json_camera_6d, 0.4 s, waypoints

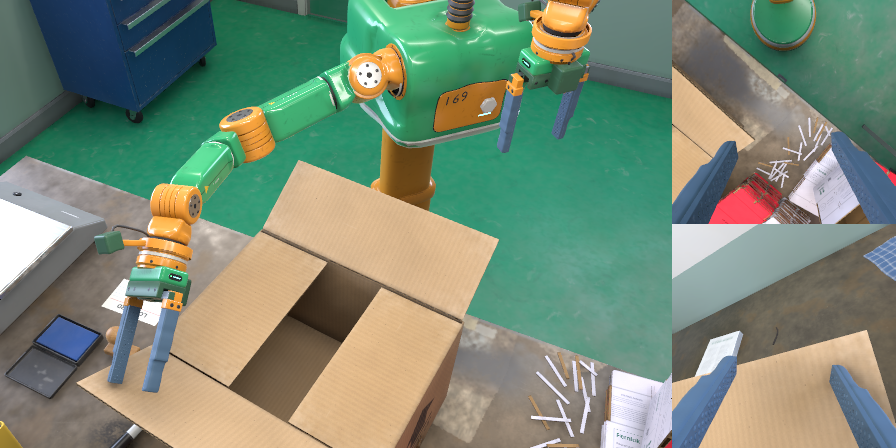R -251 191 765, -17 95 -25, -71 6 70, 80. L 282 -127 886, 1 70 72, 94 -25 23, 80. Camera 1850, -1 -69 -72
{"right": {"position": [-0.251, 0.191, 0.765], "rotation": [-0.679, -0.298, -0.670, -0.714, 0.059, 0.698], "gripper": 0.080}, "left": {"position": [0.282, -0.127, 0.886], "rotation": [-0.337, -0.674, 0.657, 0.941, -0.246, 0.230], "gripper": 0.080}}

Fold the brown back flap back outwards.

{"right": {"position": [-0.252, 0.197, 0.767], "rotation": [-0.688, -0.285, -0.667, -0.707, 0.058, 0.704], "gripper": 0.080}, "left": {"position": [0.281, -0.124, 0.885], "rotation": [-0.337, -0.676, 0.655, 0.941, -0.248, 0.228], "gripper": 0.080}}
